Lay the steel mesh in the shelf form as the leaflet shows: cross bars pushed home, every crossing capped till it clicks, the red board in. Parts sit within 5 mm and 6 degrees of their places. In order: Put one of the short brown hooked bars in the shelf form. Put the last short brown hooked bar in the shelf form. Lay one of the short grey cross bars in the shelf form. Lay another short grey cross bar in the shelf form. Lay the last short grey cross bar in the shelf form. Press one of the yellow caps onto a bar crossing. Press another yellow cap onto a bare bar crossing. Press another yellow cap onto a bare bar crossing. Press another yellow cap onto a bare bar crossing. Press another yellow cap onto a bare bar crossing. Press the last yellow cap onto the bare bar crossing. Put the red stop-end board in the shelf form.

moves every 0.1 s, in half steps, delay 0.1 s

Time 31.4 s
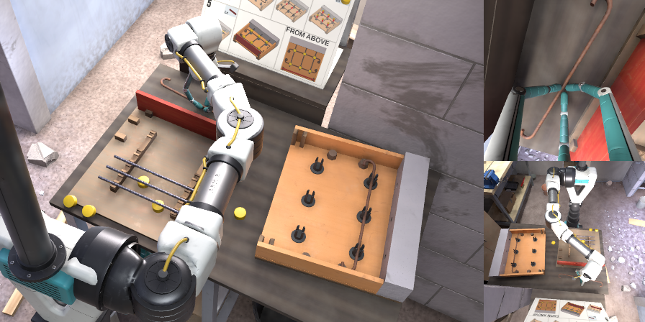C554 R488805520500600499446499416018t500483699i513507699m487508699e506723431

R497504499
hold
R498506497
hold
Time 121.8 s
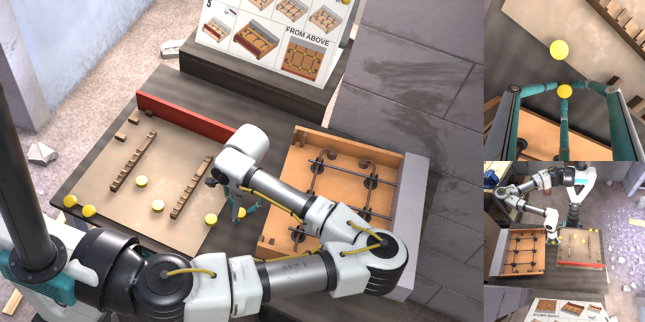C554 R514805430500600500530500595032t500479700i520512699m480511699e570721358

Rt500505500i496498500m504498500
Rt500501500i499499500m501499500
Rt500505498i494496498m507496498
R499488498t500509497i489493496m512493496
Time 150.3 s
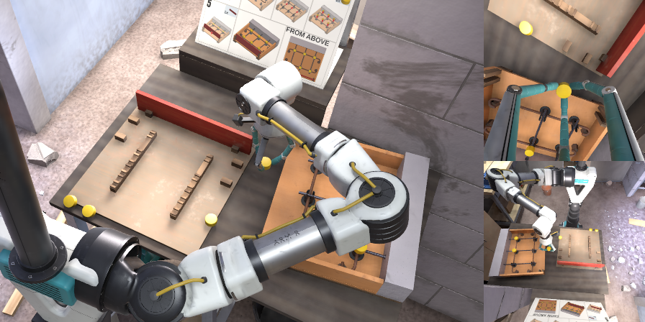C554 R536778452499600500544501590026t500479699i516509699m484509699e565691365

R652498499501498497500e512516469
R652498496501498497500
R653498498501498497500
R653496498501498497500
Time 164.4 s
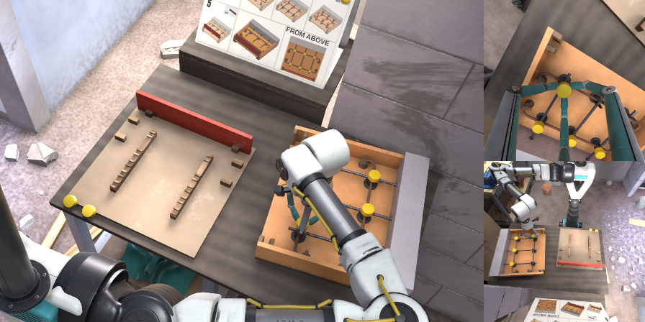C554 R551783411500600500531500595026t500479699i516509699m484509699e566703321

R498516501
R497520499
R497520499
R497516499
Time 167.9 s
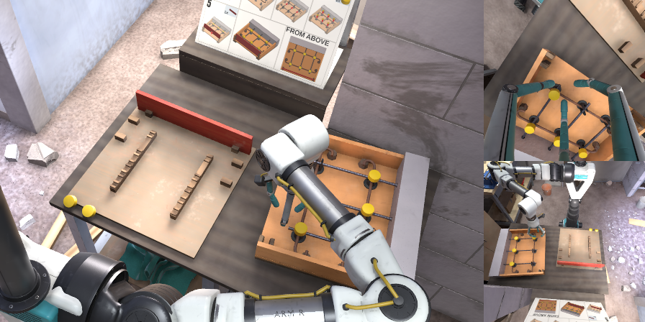C554 R534775417501600501519499598045t500471700i525515700m475514700e564695333

R348500546500470500500e476458611
R349502545500472500500e469464615
R349504540503472501500e463466612
R350504535504470500500e456468609
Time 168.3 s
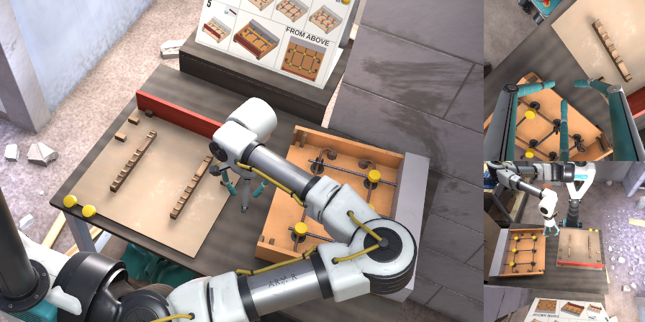C554 R509776425501600500502500600045t500471700i525515700m475514700e559687354

R350506526506470499500e451472605
R350508519508470498500e446478603
R352512510511470495500e439484603
R355514504513470494500e435486598
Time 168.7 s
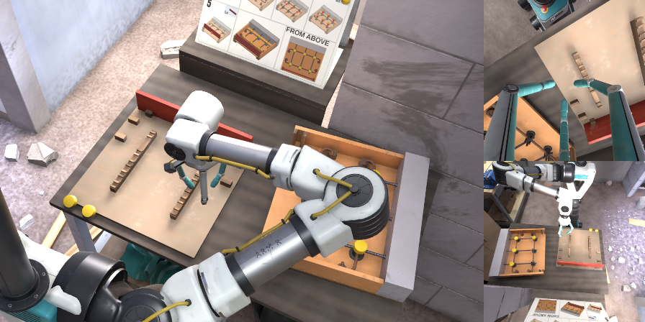C554 R484777430503600504485497599045t500471700i525515700m475514700e548681373

R357516496516470492500e422486599
R359518487517472490500
R360520482519472489500
R362520476519472489500
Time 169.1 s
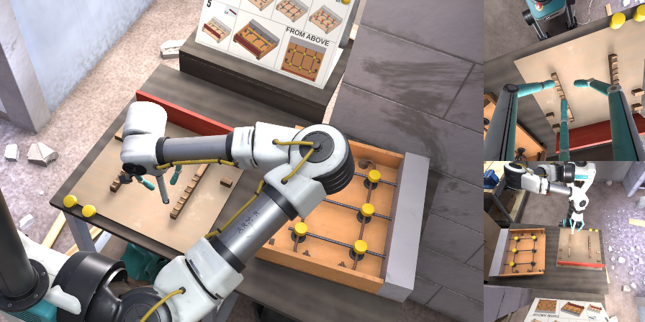C554 R460780430508599513468490594045t500471700i525515700m475514700e533678392

R362522474519472486500
R364522473519472486500e354492591
R366524472520472483500
R371528473520474483500
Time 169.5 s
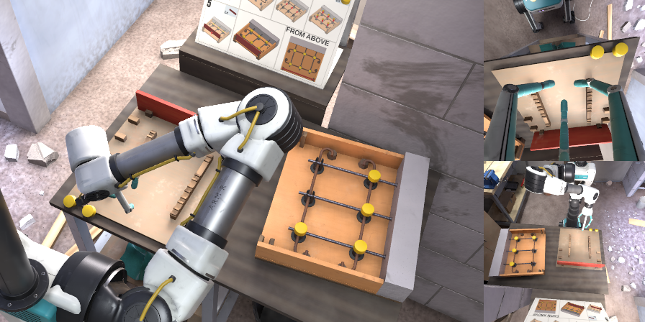C554 R437784426513596526451483586045t500471700i525515700m475514700e507676408

R382538476520478483500
R399546480518484484500
R426548486516488488500
R453542491514494492500
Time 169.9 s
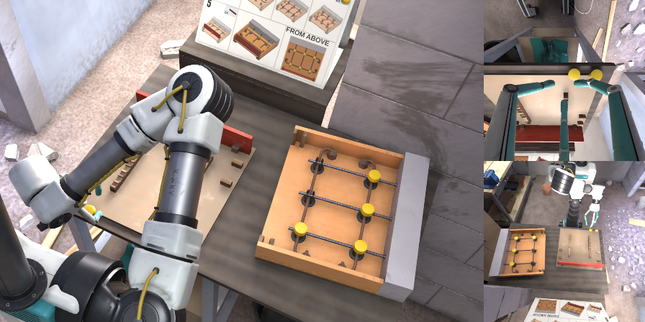C554 R419790423519590538440480577045t500471700i525515700m475514700e479680417

R476526496
hold
hold
hold
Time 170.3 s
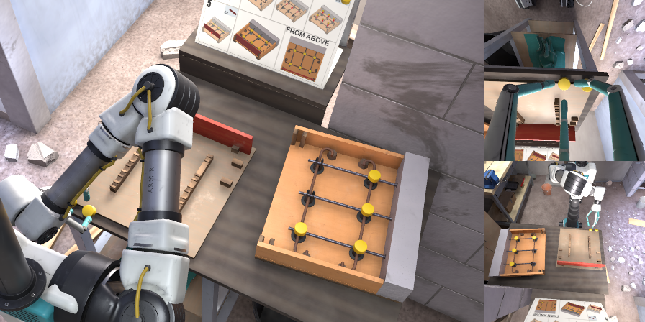C554 R414795423521588543438478575045t500471700i525515700m475514700e473682418

hold
hold
R499500498
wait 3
R502508503498500501500
R506518510496500500500
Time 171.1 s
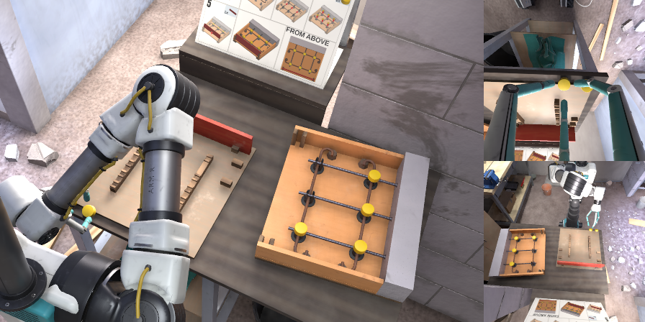C554 R415795423520588543438478575045t500471700i525515700m475514700e473682418

R509530518494500501500
R510536520494500501500
R508534516
R505526511t500504500i497498500m503499500
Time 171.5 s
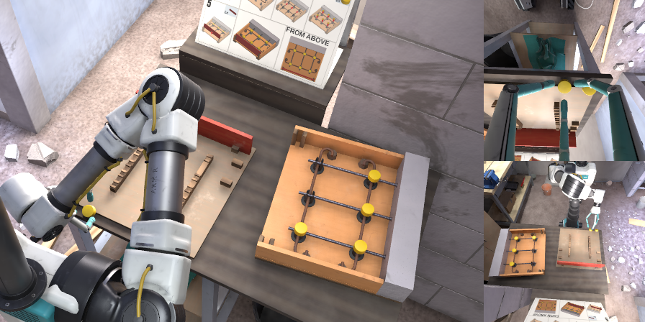C554 R416800426519590540438480576045t500471700i525515700m475514700e476686420

R502516508t500506500i495497500m505498500
Rt500506500i495497500m505498500
Rt500506500i495497500m505497500
Rt500506500i495497500m505497500
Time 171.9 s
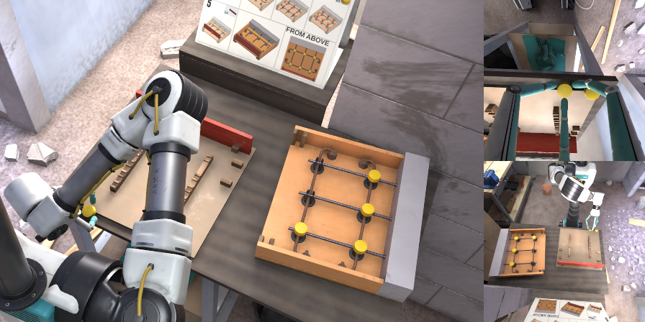C554 R417803427519590540438480576034t500478700i520512700m480512700e476688420

Rt500506500i495497500m505497500
Rt500502499i498499499m502499499
Rt500506497i492495497m507496497
Rt500510496i487492495m512493495
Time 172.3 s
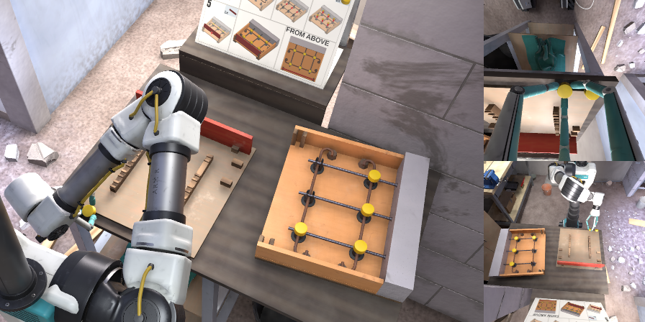C554 R417803427519590540438480576028t500481700i518511700m482511700e476688420

R497494499t500512496i485491494m515491495e504492500
R497482499e507484496
R501466502498500501500e520474490
R509448504e535460484
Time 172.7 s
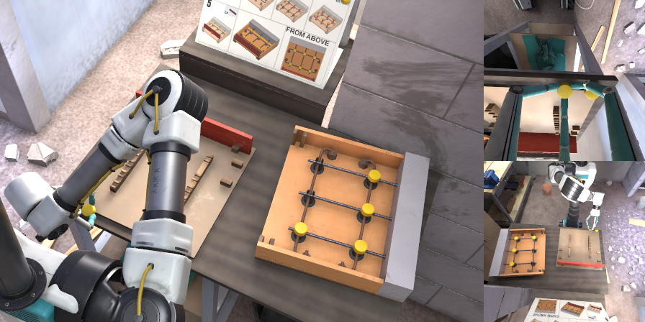C554 R417802427519590540438480576026t500482699i517510699m483510699e477686419

R531436509495500503500t500511497
R566434512487500506500
R603440515482500509500
R628450518476500510500
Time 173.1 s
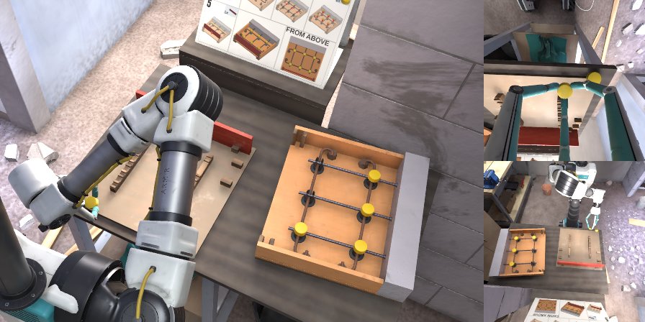C554 R424792429517592535438482577026t500482699i517510699m483510699e494678414

R644456518474500511500
R649460517472500512500e679488391
R650462519472500512500
R648464520473500514500
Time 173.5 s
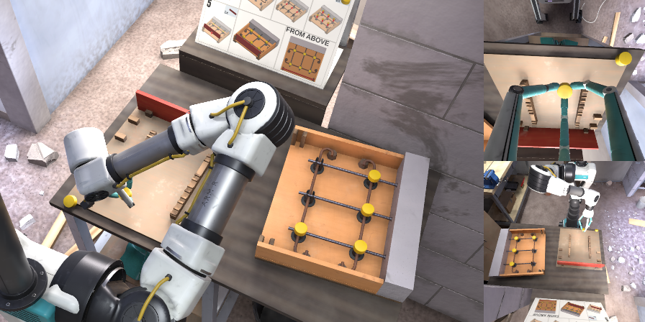C554 R448785431510597521439490579026t500482699i517510699m483510699e525675396

R647468518477500512500
R649472515479500508500
R650474512483500506500e583520398
R649478510484500505500e574522401
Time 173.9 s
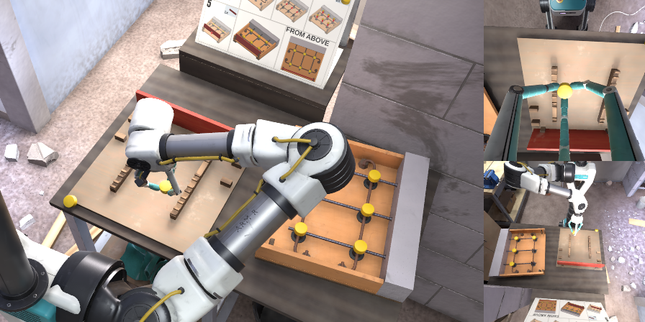C554 R473780434503600507440496580026t500482699i517510699m483510699e545679377

R651484509e562526409
R651490506494500501500e555530413
R652492504496500500500e548532417
R651494502e541530421
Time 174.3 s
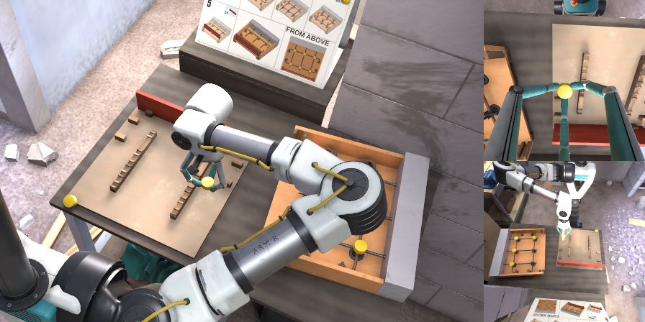C554 R499778435500600501440499580026t500482699i517510699m483510699e555683362

R651494502e535532430
R651496502e529528436
R651496502e523528446
R651496502e519526454
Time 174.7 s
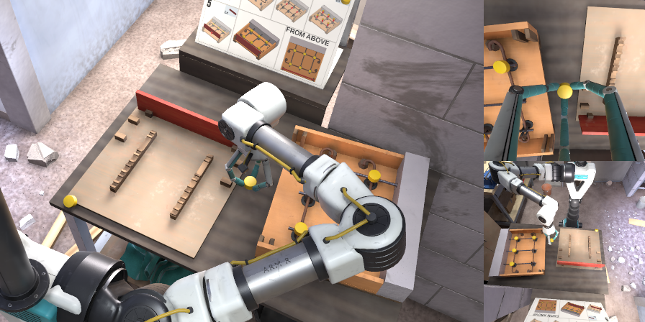C554 R526777436499600500440499580026t500482699i517510699m483510699e560688351

R646502502e514524466
R639508502
R616516502
R582526500
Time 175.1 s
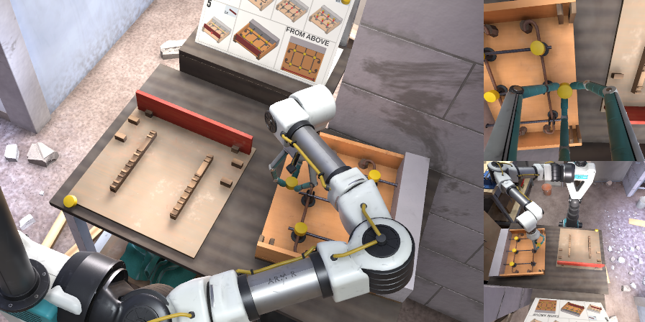C554 R551778437499600500440499580026t500482699i517510699m483510699e562692346

R546526498
R518516499
hold
hold
